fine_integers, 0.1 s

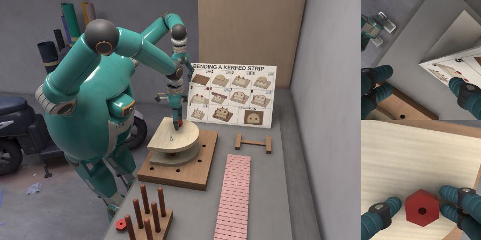R 394 29 156, -2 3 -100, -37 93 3, 43, tips 0 -31 145, 12 29 147, -12 30 147. L 299 291 226, 0 1 -100, 69 72 0, 62, tips 0 40 146, 12 -39 147, -12 -39 147. Base. Camera 815 -774 739, -38 76 -53, 91 42 -6
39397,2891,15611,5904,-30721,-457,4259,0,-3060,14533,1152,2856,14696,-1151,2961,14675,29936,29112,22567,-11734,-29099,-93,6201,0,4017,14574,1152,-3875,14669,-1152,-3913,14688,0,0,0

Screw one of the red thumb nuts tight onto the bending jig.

39373,2923,15439,5789,-30712,-508,1873,0,-2082,14531,1152,2343,14696,-1152,2461,14675,29956,29123,22551,-11733,-29094,-93,6190,0,3990,14571,1152,-3908,14672,-1151,-3879,14685,3,-1,0
